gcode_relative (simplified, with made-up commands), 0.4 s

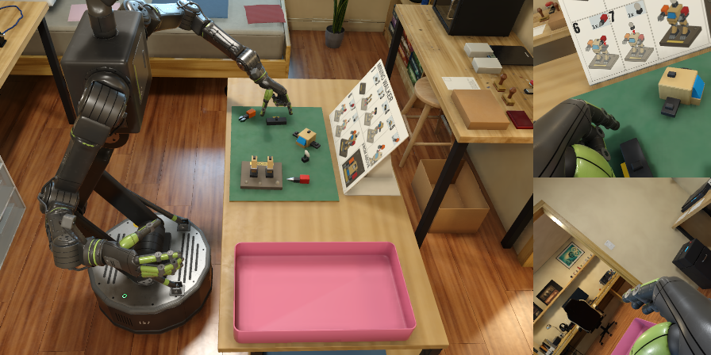R 218 -538 1098, 87 49 4, 49 -87 10, 96, tips 15 -12 123, 21 106 124, 4 106 125, -13 107 122, -28 104 102. L 521 239 851, 4 -37 -93, -100 -8 -1, 65, tips 15 8 124, 15 -101 125, 6 -43 74, -10 -40 66, -21 -39 60. Base. Camera 383 -1183 1963, 6 69 -72, 100 -4 4

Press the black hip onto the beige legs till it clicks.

T1 G91 G1 X0.3 Y-0.4 Z-0.3
T2 G91 G1 X1.0 Y-7.4 Z-21.4 A0.0 B0.1 C-0.6 S54.3
T2 M100 (thumb) -0.1 -6.5 0.9
T2 M100 (index) 0.0 7.2 1.1
